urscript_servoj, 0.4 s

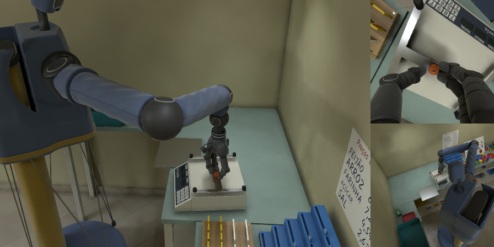R joints 113 75 -125 117 -76 -2 38, 580 -539 131, 1 0 -100, -4 100 0, 25, tips 0 -25 177, 15 23 178, -15 23 178. Torso joints 746. Base. Camera -79 -1553 1048, 39 78 -49, 89 -45 -1
servoj([1.9690, 1.3159, -2.1832, 2.0458, -1.3224, -0.0278, 0.6585])
rq_move(213)
set_thumb([0.000, -0.025, 0.177])
set_index([0.015, 0.023, 0.178])
set_middle([-0.015, 0.023, 0.178])
set_torso([0.746])
set_base([0.000, 0.000, 0.0000])

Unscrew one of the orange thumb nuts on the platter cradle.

servoj([1.9482, 1.3209, -2.1560, 2.0481, -1.3305, -0.0277, 1.4320])
rq_move(214)
set_thumb([0.000, -0.024, 0.177])
set_base([0.000, 0.000, 0.0003])
